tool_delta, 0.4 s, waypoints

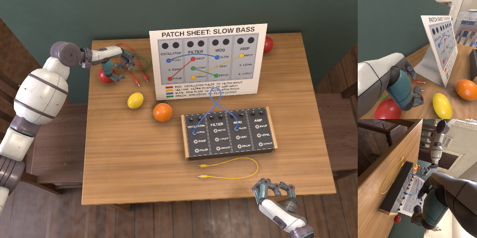R 310 985 156, 24 34 91, -97 0 25, 12, tips 24 36 134, 26 81 136, 9 54 92. L -207 1066 589, 45 84 -31, -58 2 -81, 12, tips 24 -36 133, 26 -80 135, 9 -55 93. Base. Camera 1154, 0 94 35, 100 0 0

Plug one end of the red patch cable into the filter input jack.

R500500500500500500499t500500500i500500500m500500500 L458490554496496502501t500501500i500500500m499500500 B500500500
